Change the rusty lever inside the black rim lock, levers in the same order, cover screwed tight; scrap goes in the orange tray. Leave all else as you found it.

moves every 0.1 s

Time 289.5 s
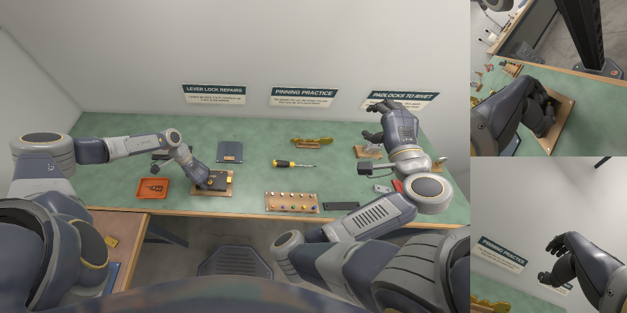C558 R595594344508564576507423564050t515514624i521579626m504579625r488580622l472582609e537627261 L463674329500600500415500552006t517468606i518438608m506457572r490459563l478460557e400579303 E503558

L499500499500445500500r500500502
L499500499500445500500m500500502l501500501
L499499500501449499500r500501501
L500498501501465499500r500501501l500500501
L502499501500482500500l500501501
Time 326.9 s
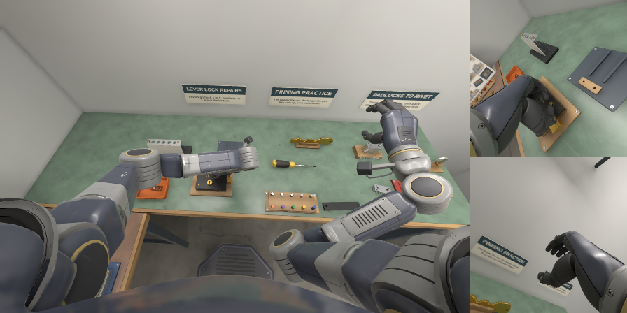C558 R595595344508564576507423564050t515514624i521579626m504579625r488580622l472582609e536626262 L485672341501600500594499465006t518468606i518438608m507456574r490459566l479461559e439602309 E503558

L499504499
L499504499
L500503499501500500500
hold
hold
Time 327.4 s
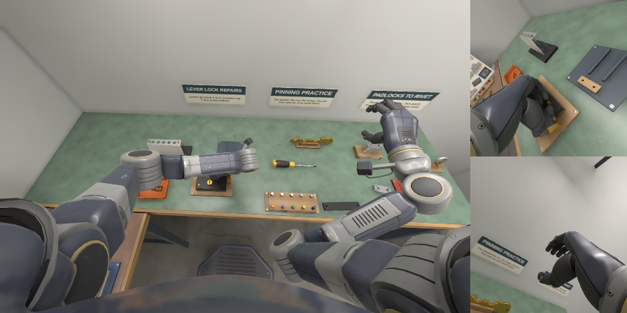C558 R595595344508564576507423564050t515514624i521579626m504579625r488580622l472582609e536626262 L485674341501600500594500465006t518468606i518438608m507456574r490459566l479461559e439603309 E503558

L499499499t500498500i501503500
Lt500495500i501505500
Li501505500
Li500505500
Li500505500
Lt500502499i500501499
Lt500498498i501504497m500500499r500500498l500500498
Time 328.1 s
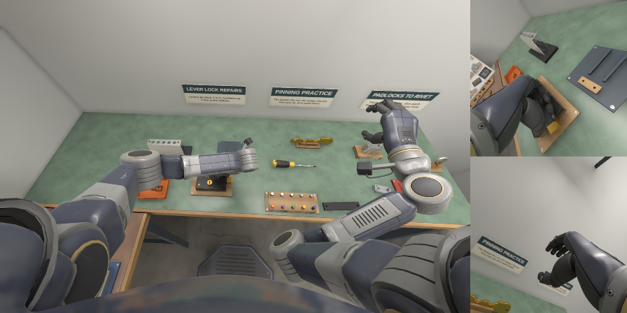C558 R595595344508564576507423564050t515514624i521579626m504579625r488580622l472582609e536626262 L484674341500600500594500465000t518465606i519444608m507456574r490459566l479461559e439603309 E503558

Lt501494496i502507495m500500497r500500497
Lt501493496i502508495r500500497l500500497
Lt501493497i502509495m500500497r500500497
Lm500500497r500500497l501499498
Li500510495m500500497r500500497l501499498
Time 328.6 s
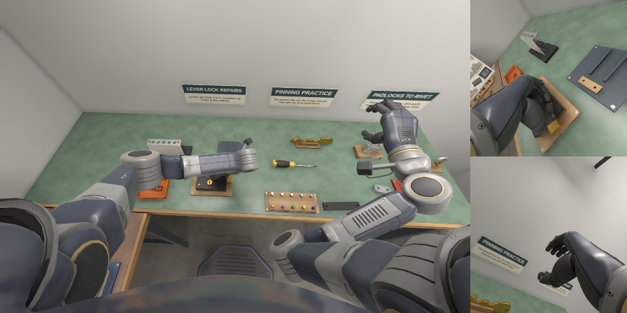C558 R595595344508564576507423564050t515514624i521579626m504579625r488580622l472582609e536626262 L484674341500600500594500465000t518463605i521444608m507456569r490460561l479460555e439603309 E503558

Lm500500497r500500497l500499498
L500500499500502500500m500500497l500500498
L500500499500519500500m500500497r500499497l500500498e489494503
L500500500500541500500
L500500500500553500500m500499497l500499498e463479506
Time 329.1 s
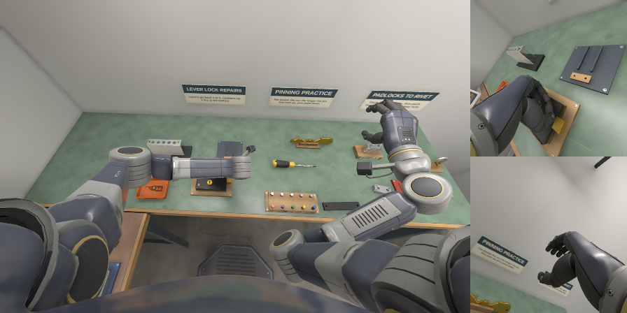C558 R595595344508564576507423564050t515514624i521579626m504579625r488580622l472582609e536626262 L484674342501600500573500431000t518463605i519444608m507456565r490459557l479459552e433600309 E503558

L500500500500556500500e461471508
L500500500500556501500r499499499e462464508
L501500500500556501500e466460507
L501500500500556500500
L501500499500556499500e472465499
